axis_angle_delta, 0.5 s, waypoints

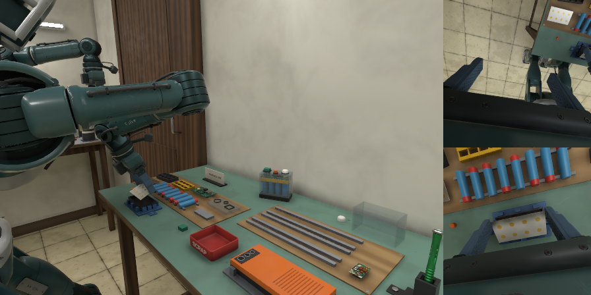R 344 1 64, 42 0 -91, 0 -100 0, 90. L 318 341 315, 0 0 -100, 0 -100 0, 110. Base. Camera 47 -775 347, 61 77 -21, 78 -62 -3

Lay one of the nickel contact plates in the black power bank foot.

right position: -0.1 -0.1 -2.3; gripper: 8.6
left position: 0.0 0.0 0.0
base: 0.0 0.0 0.0
